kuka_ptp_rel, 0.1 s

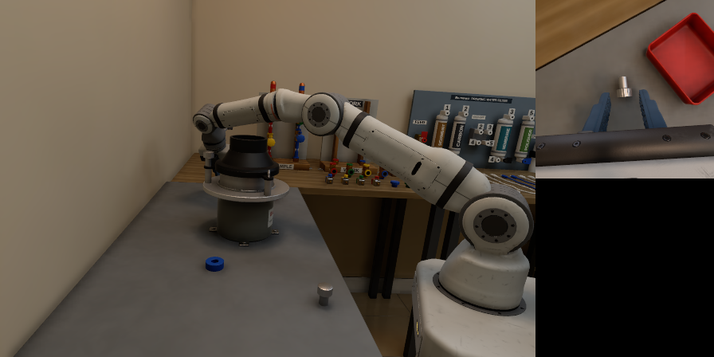R joints 12 60 43 -30 73 87, 776 -268 886, -2 -49 -87, -100 2 1, 37. Torso joints 393. Camera 269 748 1175, 32 -91 -25, -94 -34 6

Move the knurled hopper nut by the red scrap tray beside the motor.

PTP_REL {A1 -0.06, A2 0.17, A3 -0.10, A4 -0.12, A5 -0.08, A6 0.30}
